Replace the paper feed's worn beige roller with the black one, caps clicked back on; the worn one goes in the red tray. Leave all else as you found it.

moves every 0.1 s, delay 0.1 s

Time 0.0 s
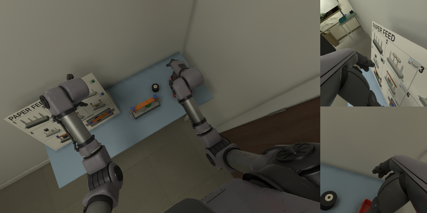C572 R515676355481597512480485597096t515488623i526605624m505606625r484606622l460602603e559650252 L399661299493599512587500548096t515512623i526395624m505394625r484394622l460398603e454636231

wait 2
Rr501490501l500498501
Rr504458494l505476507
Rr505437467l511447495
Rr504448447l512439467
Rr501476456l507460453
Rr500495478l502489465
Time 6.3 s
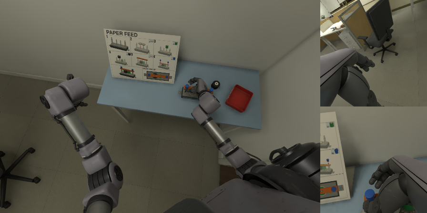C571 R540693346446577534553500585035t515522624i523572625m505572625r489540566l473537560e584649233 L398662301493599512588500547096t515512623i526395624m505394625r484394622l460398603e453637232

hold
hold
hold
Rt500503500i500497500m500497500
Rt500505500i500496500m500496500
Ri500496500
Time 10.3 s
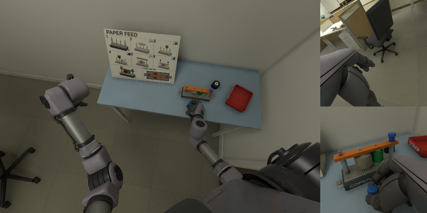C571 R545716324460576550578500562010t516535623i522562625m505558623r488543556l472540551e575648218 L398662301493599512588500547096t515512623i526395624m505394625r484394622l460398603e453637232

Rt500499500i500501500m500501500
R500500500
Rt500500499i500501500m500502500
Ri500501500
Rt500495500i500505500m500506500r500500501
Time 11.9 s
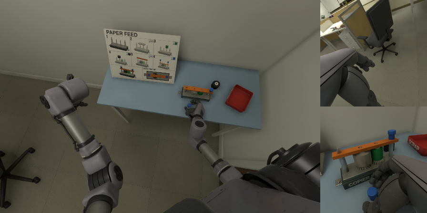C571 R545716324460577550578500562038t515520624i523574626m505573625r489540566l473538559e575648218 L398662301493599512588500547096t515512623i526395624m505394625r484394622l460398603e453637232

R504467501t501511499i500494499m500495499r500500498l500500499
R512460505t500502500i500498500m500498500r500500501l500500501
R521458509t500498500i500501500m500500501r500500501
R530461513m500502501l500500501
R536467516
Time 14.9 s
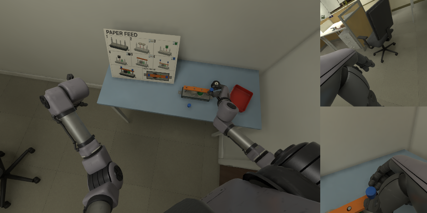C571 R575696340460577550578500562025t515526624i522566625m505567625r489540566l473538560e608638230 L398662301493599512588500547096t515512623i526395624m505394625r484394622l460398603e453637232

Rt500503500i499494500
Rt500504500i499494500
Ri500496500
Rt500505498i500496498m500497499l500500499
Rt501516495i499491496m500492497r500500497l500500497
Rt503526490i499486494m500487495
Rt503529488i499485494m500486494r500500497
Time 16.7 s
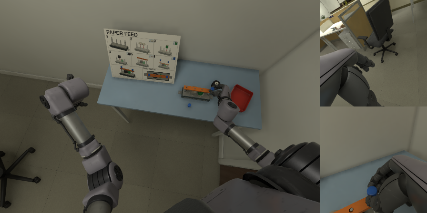C571 R575693340460577550579500562013t514533623i522561625m505560622r488541556l472539552e609637230 L398662301493599512588500547096t515512623i526395624m505394625r484394622l460398603e453637232

R496492490
R490503480
R485517470500501500500
R484529466i498480492m500492497
R484539468
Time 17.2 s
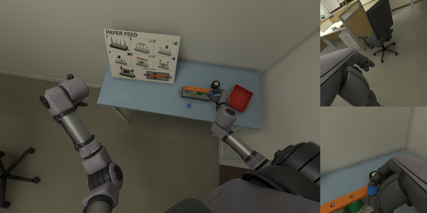C571 R570694331461577551579500561012t514533623i522561626m505560623r488543556l472540551e606638222 L398662301493599512588500547096t515512623i526395624m505394625r484394622l460398603e452637232

R487543474
R492540483
R496535490
R499525496
R500515499t505521492i499485494m500494497
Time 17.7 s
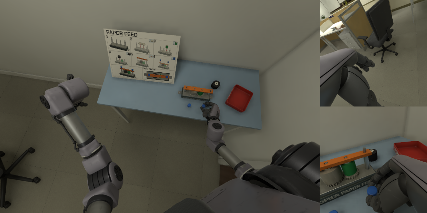C571 R565714321461577551579500561012t514533623i522561626m505560623r488543556l472540551e594642215 L398662301493599512588500547096t515512623i526395624m505394625r484394622l460398603e453637232

R500507500t502507498i500495498m500498499
Rt500499500i500501500m500501500
R501500500
Rt499500500m500501500
Rt500500499i500501500m500501500
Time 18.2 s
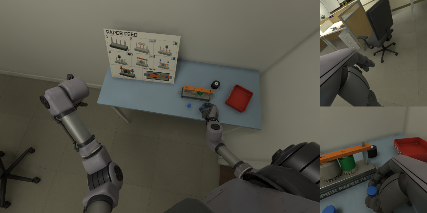C571 R565717321461577551579500561016t514531623i522563626m505562623r488543556l472540551e593643217 L398662301493599512588500547096t515512623i526395624m505394625r484394622l460398603e453637232

Rt500498500i500503500m500503500
Rt500493500i501509499m500509501r500499503l500499502
Rt501490501i501511499m500512501r500498506l501498505
Ri501508500m500509502r500497507l501497506
Ri500503500m500504501r500498506l500499505
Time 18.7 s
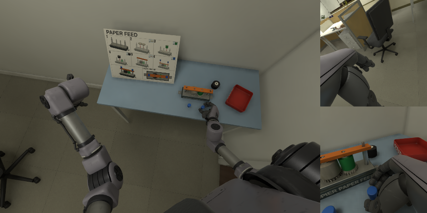C571 R565717321461577551579500561034t515523624i523573625m505572624r488541560l473538554e593643217 L398662301493599512588500547096t515512623i526395624m505394625r484394622l460398603e453637232

Rr500499504l500500504
Rr500500503
hold
hold
R500495500
R500489500500499500500i500499500m500499500
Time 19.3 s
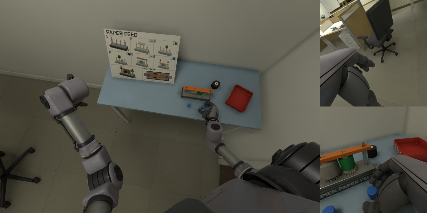C571 R565717321461577551579500561038t515520624i523574625m505574625r489540566l473538559e593643217 L398662301493599512588500547096t515512623i526395624m505394625r484394622l460398603e453637232

R500483501499497497500t500504500i500498500m500498500
R499478503497494494500t500500501i500499500m500499500
R498476505496491492500t500504500i500498500m500498500
R498478506495489490500t500499500i500501500m500501500
R497479509495488488500t500499500
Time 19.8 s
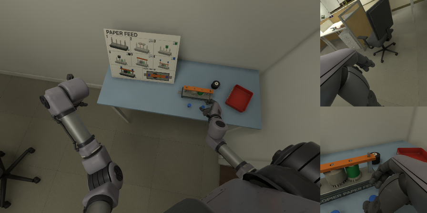C571 R565708321462581544573497568035t515522624i523572625m505572625r489540566l473538559e596641214 L398662301493599512588500547096t515512623i526395624m505394625r484394622l460398603e453637232

R495479512495488488500i500501500m500501500
R493481514495488488500
R493483515494488488500
R493485517494488488500
R492487519495488488500
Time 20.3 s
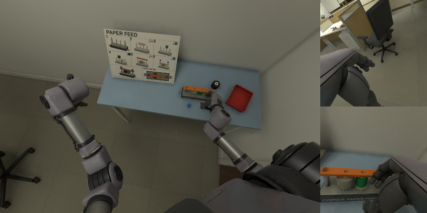C571 R563698327473592528555491583037t515521624i523573625m505573625r489540566l473538559e597642220 L398662301493599512588500547096t515512623i526395624m505394625r484394622l460398603e453637232

R491489520495487488500
R491491520494488488500
R492492521494488488500
R491495522495488489500
R492498519495489490500
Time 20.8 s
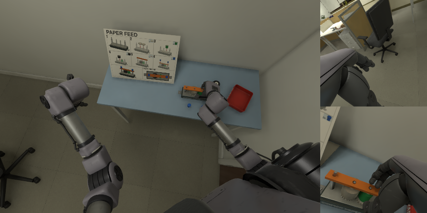C571 R559692337489599513532491594037t515521624i523573625m505573625r489540566l473538559e592646233 L398662301493599512588500547096t515512623i526395624m505394625r484394622l460398603e453637232

R493501516496491491500
R496505510497494494500
R498507504499497497500
R500505501
hold
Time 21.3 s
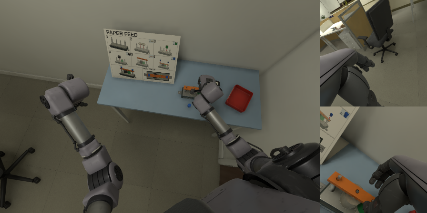C571 R557694344501600506517494598037t515521624i523573625m505573625r489540566l473538559e586649242 L398662301493599512588500547096t515512623i526395624m505394625r484394622l460398603e453637232

R500501500500500500500
hold
R500501499
R500505499
R499510499
R499513499
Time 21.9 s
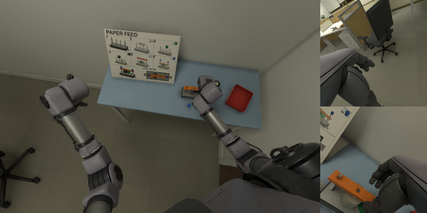C571 R557695344501600506517494598037t515521624i523573625m505573625r489540566l473538559e585649242 L398662301493599512588500547096t515512623i526395624m505394625r484394622l460398603e453637232

R500513499
hold
R500503500
hold
Rt500504500i500497500m500497500
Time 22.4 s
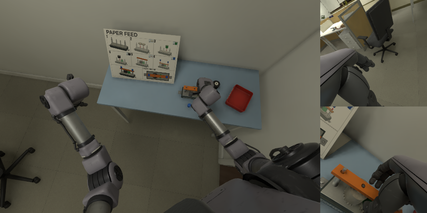C571 R557700344501600506517494598037t515521624i523573625m505573625r489540566l473538559e584649241 L398662301493599512588500547096t515512623i526395624m505394625r484394622l460398603e453637232

Rt500505500i500496500m500495500
Rt500505500i500496500
Rt500504500i500496500m500495500
Rt500504500i500496500m500495500
Rt500504500i500496500m500495500
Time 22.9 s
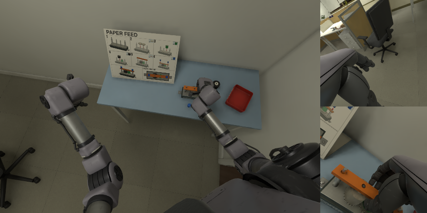C571 R556700344501600506517494598027t515526624i522568625m505568625r489540566l473538559e584649241 L398662301493599512588500547096t515512623i526395624m505394625r484394622l460398603e453637232

Rt500504500i500501500m500495500
Rt500502499i500499499m500499499
Rt501507498i500497499m500497498r500500498l500500499
Rr500500497l500500497
Rt500505499i500498500
Rt500506499i500498500m500496499r500500497
